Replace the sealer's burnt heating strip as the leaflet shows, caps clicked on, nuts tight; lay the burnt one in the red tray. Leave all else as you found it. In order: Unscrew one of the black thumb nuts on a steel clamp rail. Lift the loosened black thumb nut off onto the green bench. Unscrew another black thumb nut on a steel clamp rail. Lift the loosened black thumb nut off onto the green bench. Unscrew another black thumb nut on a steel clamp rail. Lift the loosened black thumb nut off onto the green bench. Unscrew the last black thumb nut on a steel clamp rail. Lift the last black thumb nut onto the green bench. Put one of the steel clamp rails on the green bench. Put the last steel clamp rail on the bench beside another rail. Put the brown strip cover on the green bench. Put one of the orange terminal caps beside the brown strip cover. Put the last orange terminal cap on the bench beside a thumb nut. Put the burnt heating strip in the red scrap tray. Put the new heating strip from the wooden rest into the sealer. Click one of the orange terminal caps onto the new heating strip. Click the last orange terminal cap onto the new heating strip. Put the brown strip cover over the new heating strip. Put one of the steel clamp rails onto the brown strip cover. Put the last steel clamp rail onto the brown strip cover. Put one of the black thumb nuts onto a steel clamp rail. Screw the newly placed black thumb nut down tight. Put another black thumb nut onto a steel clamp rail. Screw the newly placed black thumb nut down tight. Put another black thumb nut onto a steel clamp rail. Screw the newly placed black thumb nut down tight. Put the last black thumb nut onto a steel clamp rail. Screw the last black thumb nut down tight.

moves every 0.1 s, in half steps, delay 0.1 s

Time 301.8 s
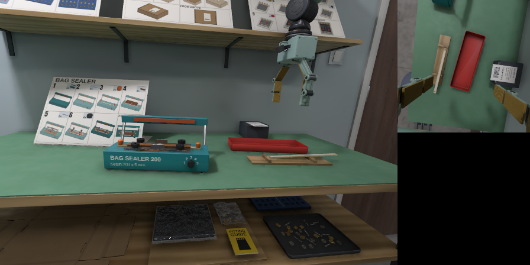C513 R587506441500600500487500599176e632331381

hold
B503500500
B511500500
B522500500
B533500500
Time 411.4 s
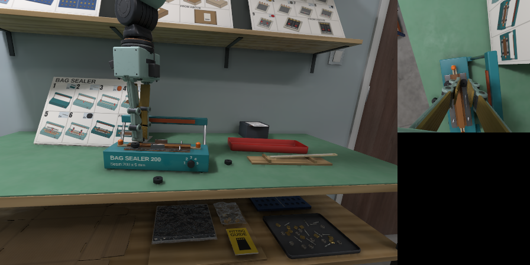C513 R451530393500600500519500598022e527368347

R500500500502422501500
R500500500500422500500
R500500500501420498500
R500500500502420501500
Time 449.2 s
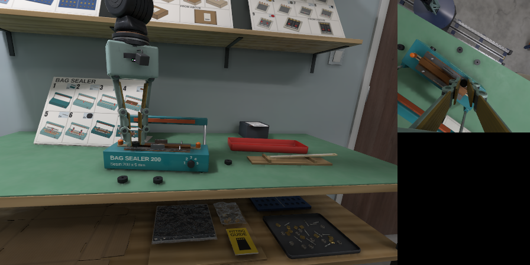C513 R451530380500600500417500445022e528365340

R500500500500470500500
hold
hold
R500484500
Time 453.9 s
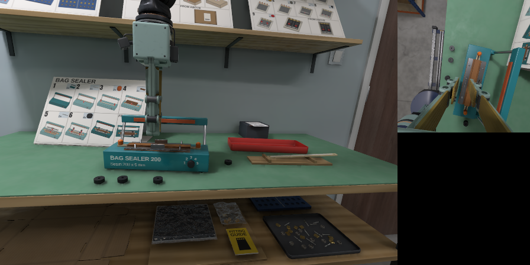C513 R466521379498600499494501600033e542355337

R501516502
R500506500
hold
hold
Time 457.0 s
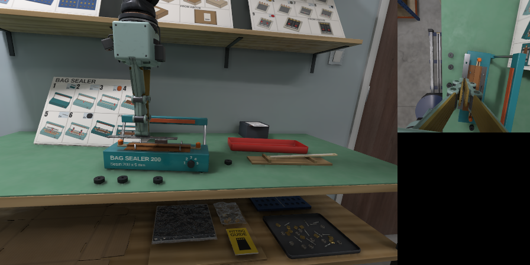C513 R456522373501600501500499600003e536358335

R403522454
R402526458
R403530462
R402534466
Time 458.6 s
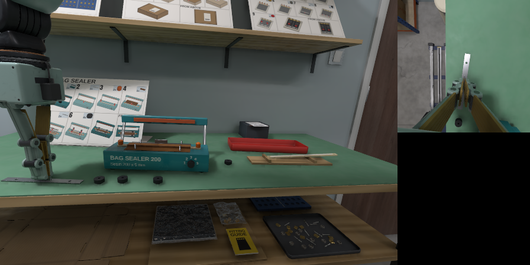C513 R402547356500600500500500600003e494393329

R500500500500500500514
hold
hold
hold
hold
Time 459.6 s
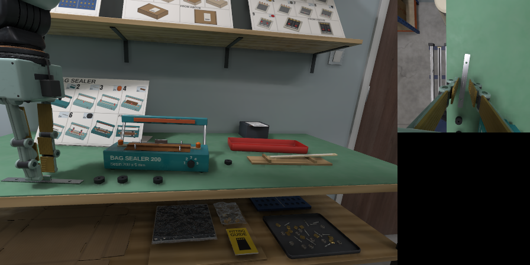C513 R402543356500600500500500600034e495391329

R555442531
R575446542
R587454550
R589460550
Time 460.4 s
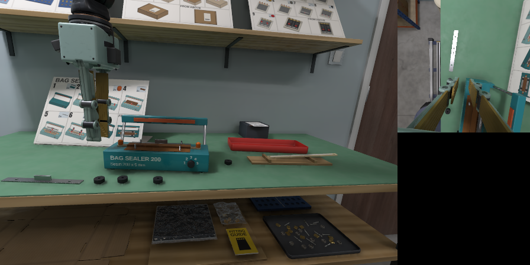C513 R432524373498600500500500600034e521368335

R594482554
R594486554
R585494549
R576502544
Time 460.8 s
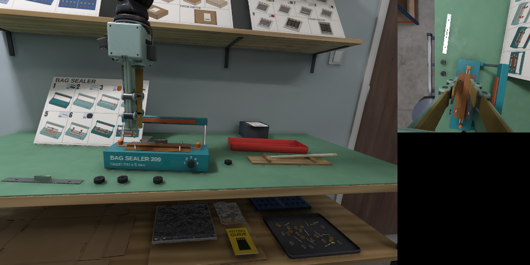C513 R452519385498600500500500600034e534360340

R560510535
R546518527
R527522514
R511520505
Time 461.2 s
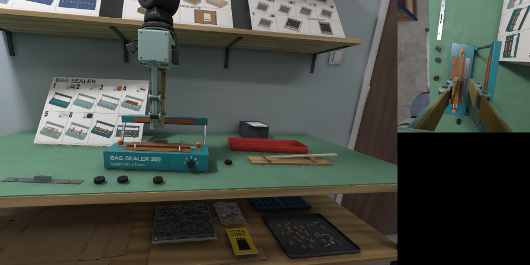C513 R466521392498600500500500600034e541358344

R502512501
R500506500
hold
hold
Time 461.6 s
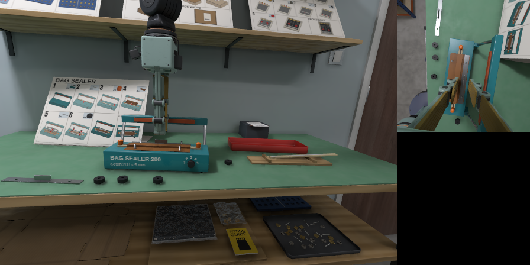C513 R467524393500600500500500600034e540359345

R500512500500500500486
R500524500
R500530500
R500526500
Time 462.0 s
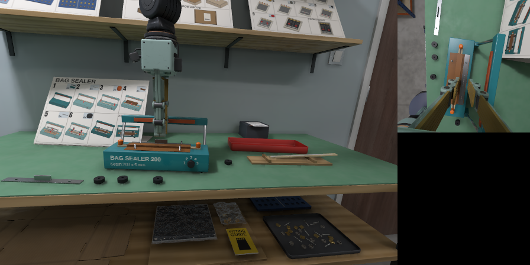C513 R467527393500600500500500600021e538360346

R499520502
R499514502
R500506500
hold
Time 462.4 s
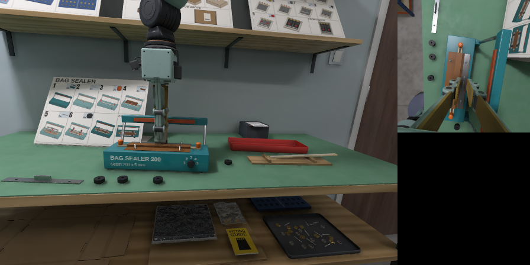C513 R467531393500600500500500600020e536362347

hold
hold
R500500500500500500480
hold
hold
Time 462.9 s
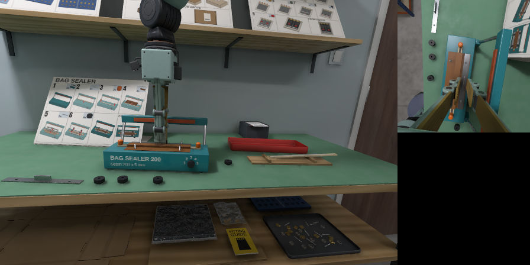C513 R467531393500600500500500600020e536362347

hold
hold
hold
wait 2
R500490500
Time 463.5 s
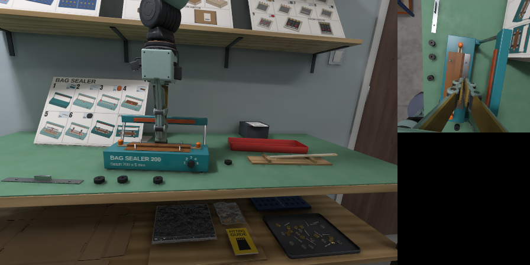C513 R467531393500600500500500600003e536362347

R500478500
R500468500
R496464499
R473462492
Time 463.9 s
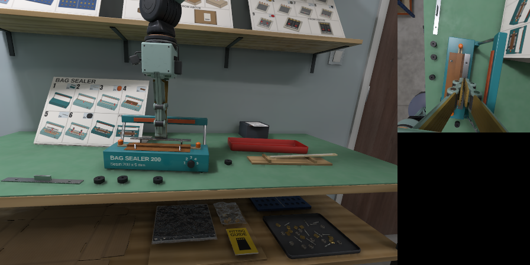C513 R467526393499600500500500600003e538360346

R447462482
R420472474
R403480468
R393490465
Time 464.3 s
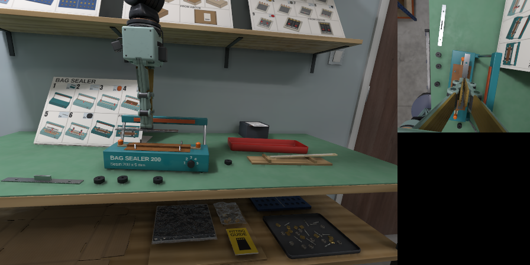C513 R454519389501600500500500600003e535361342

R393496465
R393500465
R393506465
R395514466
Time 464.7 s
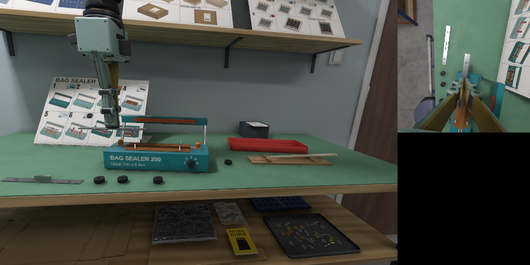C513 R432518381502600500500500600003e522369339

R395520466
R397530467
R401540468
R410556473
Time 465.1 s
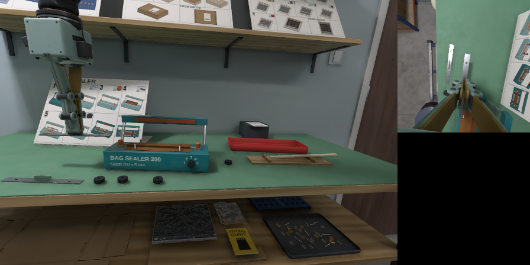C513 R409523374502600500500500600003e507381337

R423566477
R446572484
R467570490
R486560498
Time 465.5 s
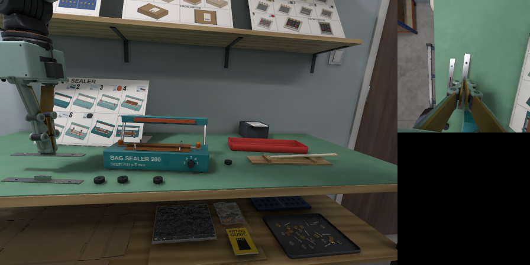C513 R395537369502600500500500600003e494396335

R496548499
R500534500
R501520502
R501508502
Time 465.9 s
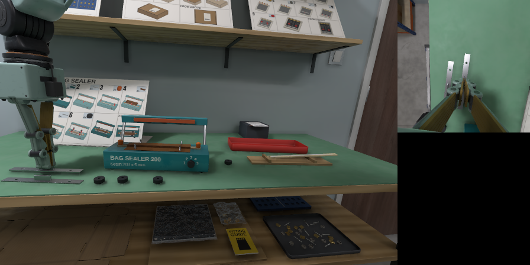C513 R394546369500600500500500600003e490401336

hold
hold
R500502500500500500514
hold
hold
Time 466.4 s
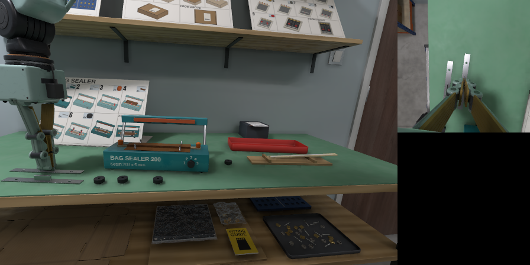C513 R394547369500600500500500600003e490401336

hold
hold
hold
R500484500500500500514
R504466501
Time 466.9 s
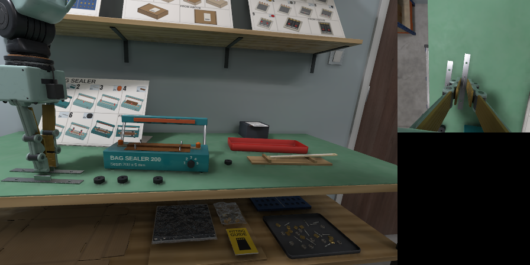C513 R394547369500600500500500600020e490401336

R518448503
R537444509
R564444515
R584448519
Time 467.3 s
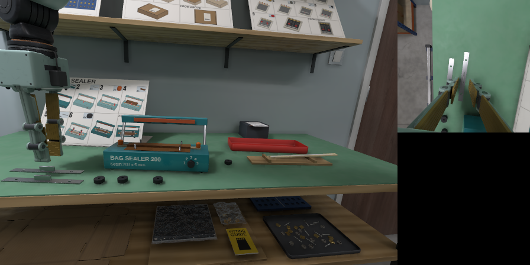C513 R398537370499600500500500600034e495394336

R596454521
R599460524
R601468525
R604472523
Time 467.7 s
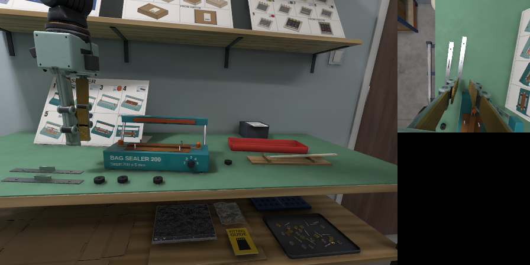C513 R417527375498600501500499600034e510378337

R603476525
R605478526
R605484526
R603490525
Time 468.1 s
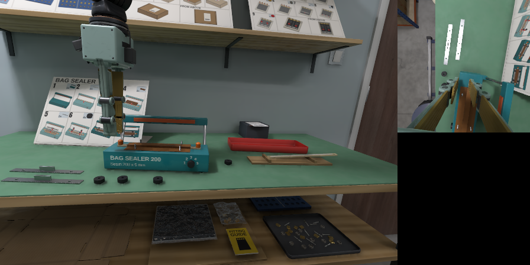C513 R440522380497600500500500600034e526366338

R595496523
R586502520
R568510517
R548520513
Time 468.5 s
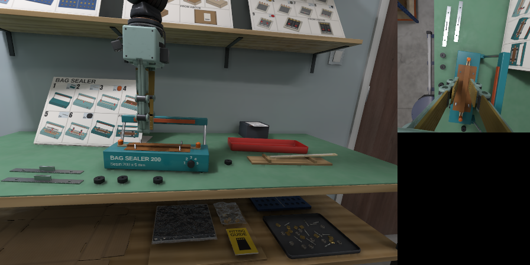C513 R460521385498600500500500600034e538358340

R527524508
R511520503
R502512501
hold
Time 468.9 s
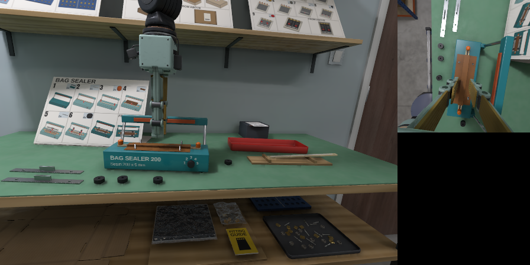C513 R467525387499600500500500600034e540358342

hold
R500514500501500498497
R500526500
R500532500
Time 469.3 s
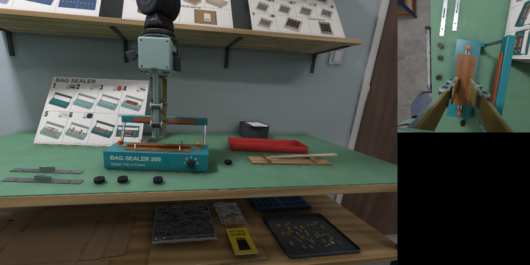C513 R467526387500600500500500600034e538359342

R500526500
R500518500
R500514500
hold
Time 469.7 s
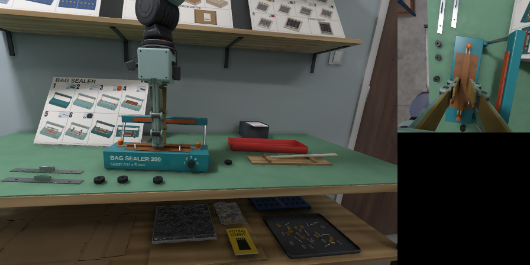C513 R467532387500600500500500600031e535361344

hold
hold
R500500500500500500480
hold
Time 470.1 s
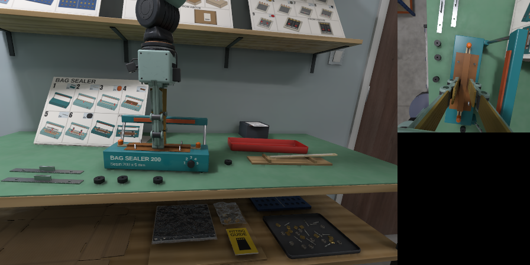C513 R467533387500600500500500600031e535361344

hold
hold
hold
hold
R500488500
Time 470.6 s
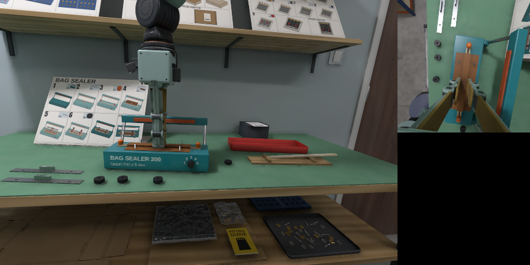C513 R467533387500600500500500600020e535362344

R500476500
R500466500
R496462499
R474460496
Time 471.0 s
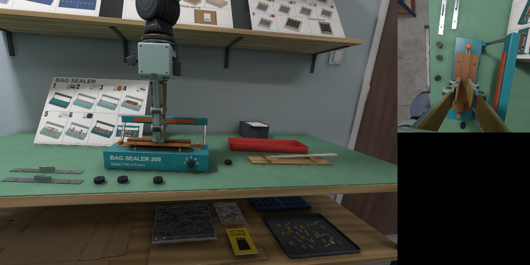C513 R467528387500600500500500600020e537360343

R449462491
R420474488
R402482487
R390494490
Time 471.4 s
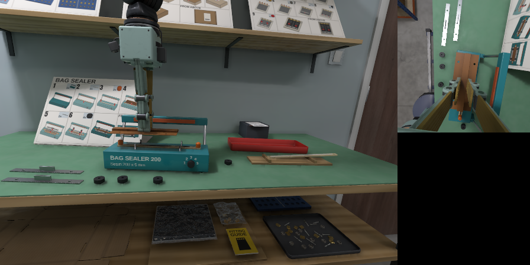C513 R455520385501600500500500600020e535360340

R390498491
R390504496
R390508498
R391514502
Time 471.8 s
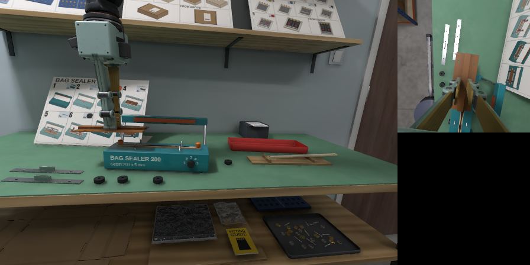C513 R431520383502600500500500600020e521370340

R392518505
R391522507
R392528511
R395534514
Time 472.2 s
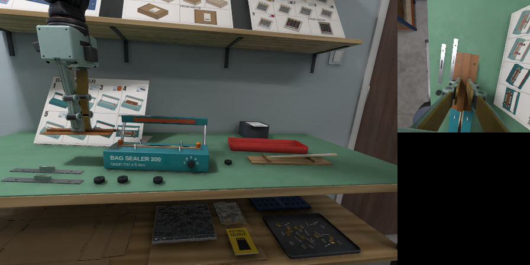C513 R408523384503600500500500600020e506385342

R399540515
R405548517
R415558518
R435564516
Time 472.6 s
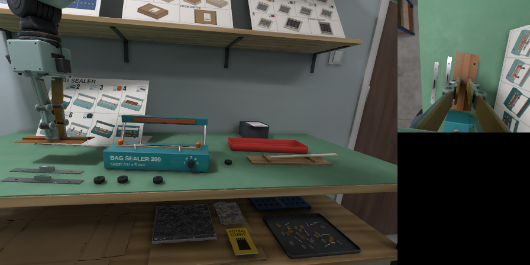C513 R387532387503600499500501600020e490406345

R455564511
R477556508
R491546503
R499532502
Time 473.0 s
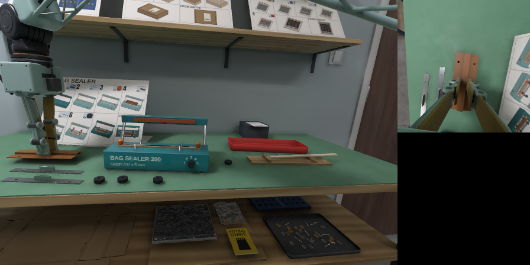C513 R379544389502600500500500600020e482422347

R500518500
R500508500
hold
hold
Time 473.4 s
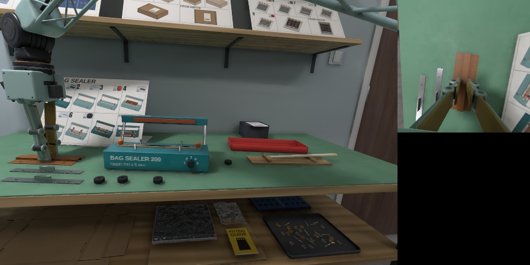C513 R379548389500600500500500600020e482422348

hold
hold
hold
R500502500
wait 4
R500504500500500500511
hold
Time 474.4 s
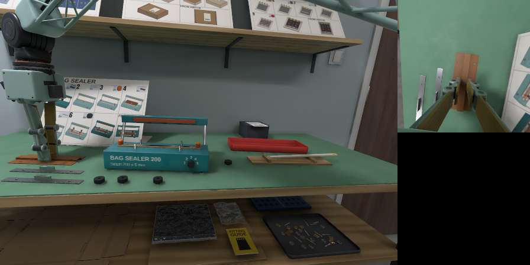C513 R379548389500600500500500600020e482422348

hold
hold
hold
hold
